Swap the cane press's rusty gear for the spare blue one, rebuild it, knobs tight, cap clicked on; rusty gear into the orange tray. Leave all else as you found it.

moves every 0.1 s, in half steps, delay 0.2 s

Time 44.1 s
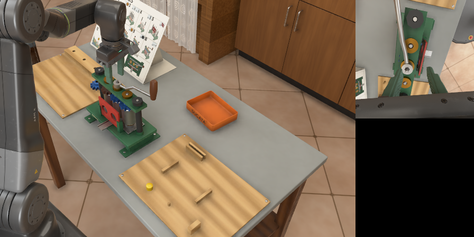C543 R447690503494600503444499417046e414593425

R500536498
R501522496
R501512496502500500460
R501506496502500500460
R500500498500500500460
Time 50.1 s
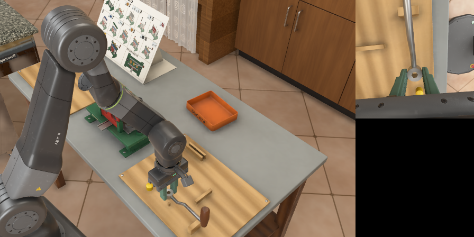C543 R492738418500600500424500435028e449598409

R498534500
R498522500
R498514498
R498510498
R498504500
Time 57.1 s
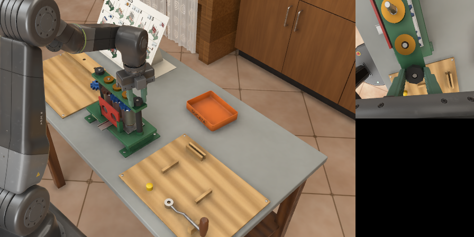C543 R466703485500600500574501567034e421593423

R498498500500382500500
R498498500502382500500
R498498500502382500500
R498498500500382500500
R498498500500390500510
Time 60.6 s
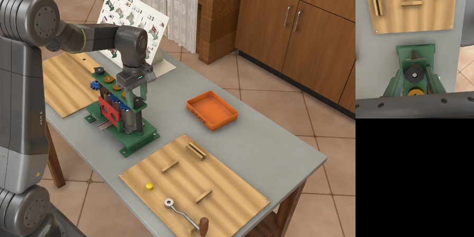C543 R466703485500600500424500435035e421593422

hold
R498498498500450500500
R498498498500400500500
R500498498500384500500
R500498500500384500500
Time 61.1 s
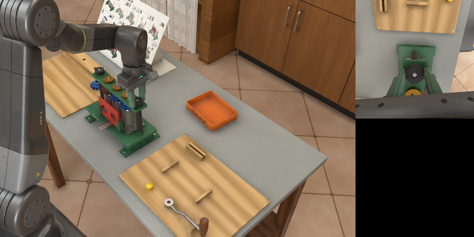C543 R466703485500600500444500417035e421593422

R500498500500384500500
R500498500500382500500
R500498500500382500500
R500498500500384500500
R500498502500384500500
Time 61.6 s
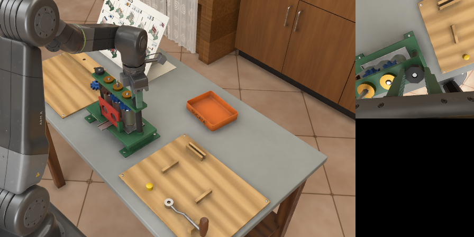C543 R466703485500600500559500419035e421593422

R500498502500382500500
R500498502500382500500
R500498502500384500500
R498498502500384500500
R498498502500382500500
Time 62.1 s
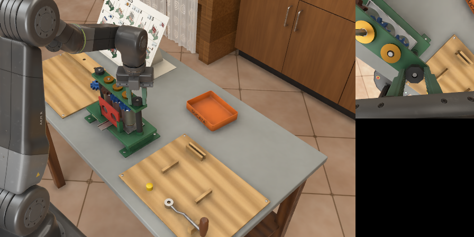C543 R466703485500600500600500507035e421593422

R498498502500382500500
R498498502500384500500
R496498501500384502500
R496498501500382502500
R496498501500382500500
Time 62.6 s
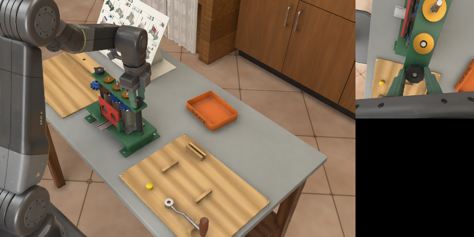C543 R466703485500600500537500593035e421593422

R496498499500384500500
R496498499500384502500
R496498499500392500510
R496498499500432500509
hold
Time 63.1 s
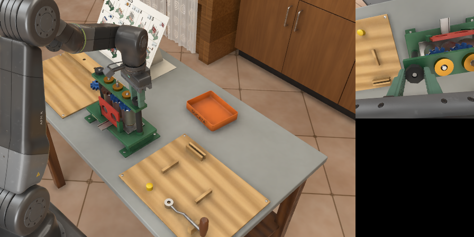C543 R466703485500600500433500574035e421593422

hold
R498498498500500500500
hold
R498498498500508500500
R498498498500550500500
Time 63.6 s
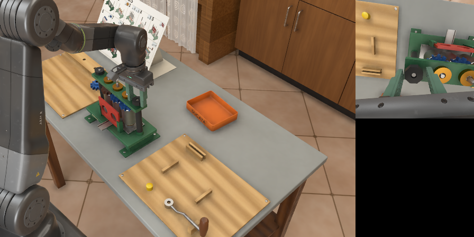C543 R466703486500600500420500559044e421593422

R498498498500594500500
R500500498500614500500
R500500498500616500500
R500498498500616500500
R498498498500618500500
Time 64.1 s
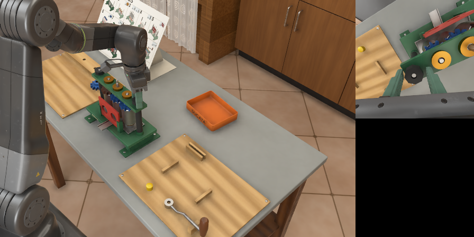C543 R466703486500600500478500598044e421593422

R498498498500618500500
R498498498500616500500
R498498498500616500500
R498500498500616500500
R500500498500616500500
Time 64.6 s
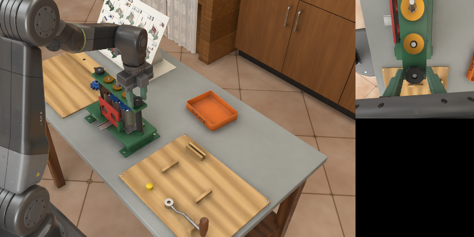C543 R466702486500600500578500562044e421593422

R500498498500616500500
R498498498500618500500
R498498498500618500500
R500498498500616500500
R500498498500616500500
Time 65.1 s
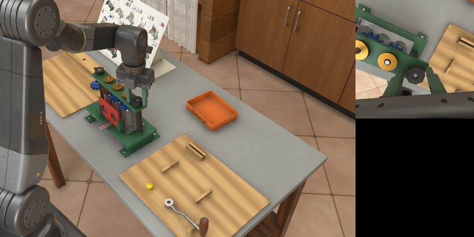C543 R466703486500600500590500456044e421593422

R498500498500616500500
R498500498500616500500
R498498498500618500500
R500498498500618500500
R500498498500616498500
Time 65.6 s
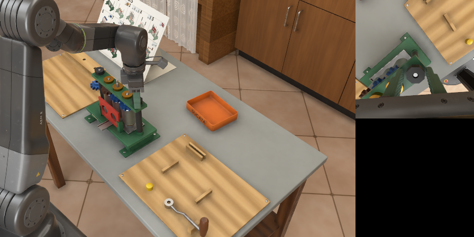C543 R466703486500600500500500400044e421593423

R498498498500608498460
R498498498500566500460
R500498498502522500460
hold
R500498498500500500465
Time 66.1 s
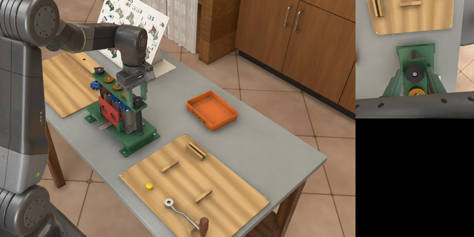C543 R466703486500600500424500435043e421593423

hold
R500498498500492500500
R500498498500450500500
R500498498500406500500
R500498498500386500500
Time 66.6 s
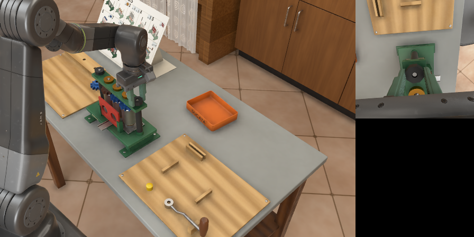C543 R466703485500600500429500429034e421593422

R500498498500382500500
R500498500500382500500
R500498500500382500500
R500498500500382500500
R500498500500382500500
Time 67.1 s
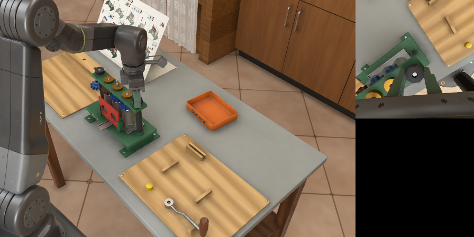C543 R466702485500600500529500404034e421593422

R500498502500382500500
R500498502500382500500
R500498502500382500500
R500498502500382500500
R498498502500382502500
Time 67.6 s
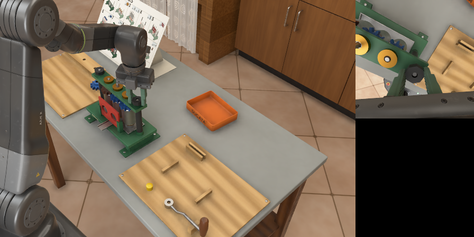C543 R466702485500600500599500484034e421593422

R498498502500382502500
R498498502500382500500
R496498501500382500500
R496498501500382502500
R496498501500382500500
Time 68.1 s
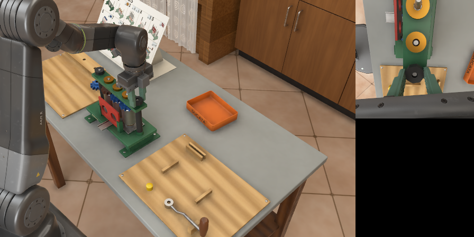C543 R466702485500600500557500582034e421593422

R496498501500382500500
R496498499500382500500
R496498499500382500500
R496498499498390500510
R496498499500432500500
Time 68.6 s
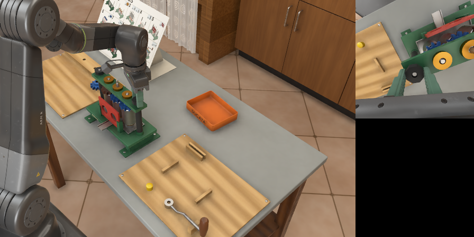C543 R466702485500600500451500587034e421593422

R496498497500476500500
hold
hold
hold
hold
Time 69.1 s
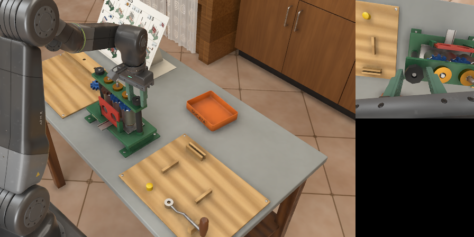C543 R466702485500600500420500559044e421593422

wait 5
R499498496500550500500
R499498496500600500500
R500498498500616500500
R500500498500616500500
R498500498500616500500
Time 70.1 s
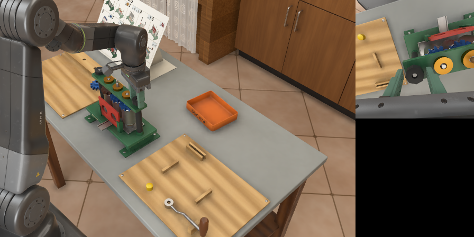C543 R466702485500600500467500595044e421593422

R498498498500616500500
R500498498500618500500
R500498498500618500500
R498498498500616500500
R498498498500616500500
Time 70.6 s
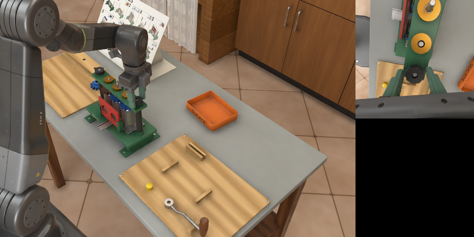C543 R466702485500600500563500578044e421593422

R498498498500616500500
R500500498500616500500
R500500498500616500500
R498498498500618500500
R498498498500618500500
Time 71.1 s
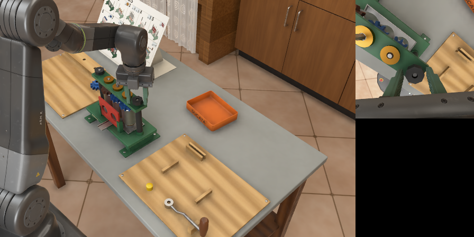C543 R466702485500600500598500478044e421593422

R498498498500616500500
R500498498500616500500
R500498498500616500500
R500500498500616500500
R498500498500618500500
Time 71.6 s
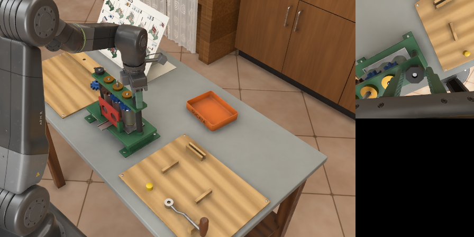C543 R466702485500600500511500401044e421593422

R498498498500618500500
R498498498500608500460
R500498498502566498460
R500498498500522498460
R498498498500504500465
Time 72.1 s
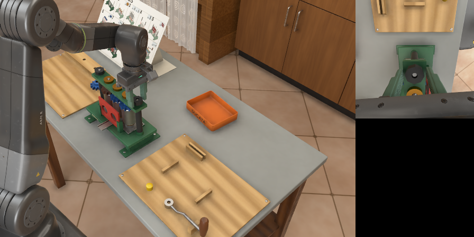C543 R466702485500600500427500432042e421593422

R498498498500492500500
R498498498500450500500
R498498498500406500500
R498498498500386500500
R498498498500382500500
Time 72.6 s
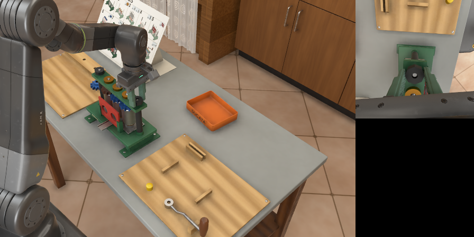C543 R466702485500600500453500412035e421593422

R498498498500384500500
R498498498500384500500
R498498498500384500500
R498498498500384500500
R498498498500382500500
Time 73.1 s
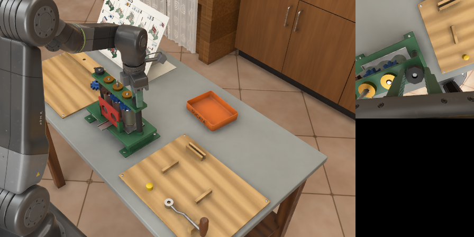C543 R466702485500600500550500413035e421593422

R498498498500382500500
R498498498500384500500
R498498498500384500500
R498498498500382500500
R498498498500382500500
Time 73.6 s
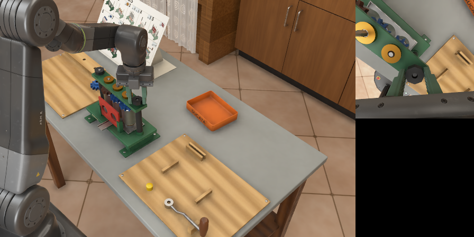C543 R466702485500600500600500507035e421593422

R498498498500384500500
R498498498500384500500
R498498498500382500500
R498498498500382500500
R498498498500384500500
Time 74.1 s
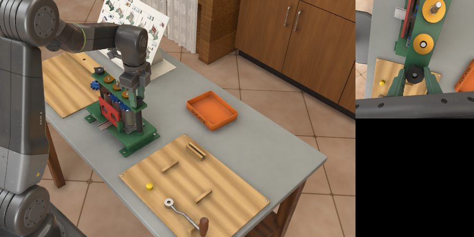C543 R466702485500600500537500593035e421593422

R498498498500384500500
R498498498500384500500
R498498498500392500510
R498498498500432500500
R498498498500476500500
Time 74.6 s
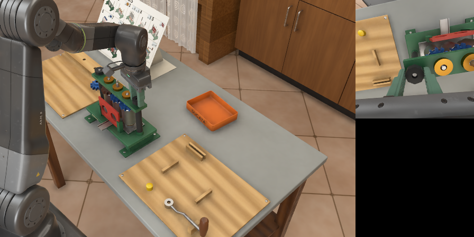C543 R466702485500600500433500575035e421593422

hold
hold
hold
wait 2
R500498498500550500500
R500498498500600500500
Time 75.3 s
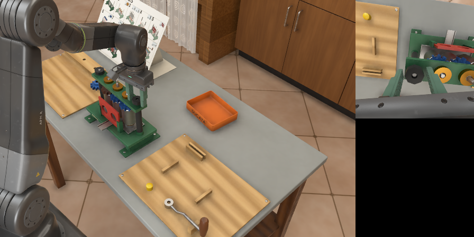C543 R466702485500600500420500560045e421593422

R500498498500616500500
R498500498500616498500
R498500498500616498500
R498498498500616500500
R500498498500616500500
